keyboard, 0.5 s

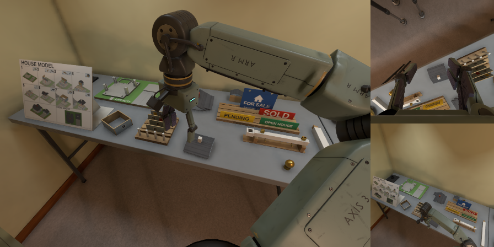R -15 320 329, 0 100 -1, -73 1 68, 71. Base. Camera 1318, 0 67 74, 100 0 0

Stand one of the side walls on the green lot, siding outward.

> a57 f58 w102 e29 x49
